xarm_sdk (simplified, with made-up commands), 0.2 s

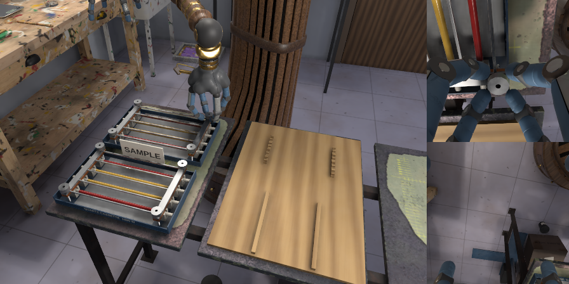R 462 -354 236, 0 0 -100, 0 100 0, 195, tips 0 -110 179, 109 0 179, 0 109 179, -109 0 179. L 481 304 68, 0 -1 -100, -26 -97 1, 34, tips 0 27 178, 27 0 179, 0 -27 179, -28 0 179. Camera 1049 1027 730, -48 -59 -65, -77 63 -1
right.set_servo_cartesian([462.0, -353.6, 236.2, 180.0, -0.1, 180.0])
right.set_gripper_position(850)
right.move_thumb(0.0, -109.6, 178.9)
right.move_index(109.4, 0.0, 179.0)
right.move_middle(0.0, 109.4, 179.0)
right.move_ring(-109.4, 0.0, 179.0)
left.set_servo_cartesian([480.5, 303.6, 68.1, 179.7, -0.3, -15.0])
left.set_gripper_position(148)
left.move_thumb(0.0, 27.0, 178.3)
left.move_index(26.8, 0.0, 178.7)
left.move_middle(-0.3, -26.7, 178.8)
left.move_ring(-27.6, 0.4, 179.0)

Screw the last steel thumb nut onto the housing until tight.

right.set_servo_cartesian([462.0, -353.5, 236.3, 180.0, -0.1, 180.0])
left.set_servo_cartesian([480.4, 303.4, 68.3, 180.1, 0.3, 12.0])
left.move_thumb(0.0, 26.4, 178.5)
left.move_index(26.3, 0.1, 179.0)
left.move_middle(-0.3, -25.9, 178.9)
left.move_ring(-27.5, 0.4, 179.1)
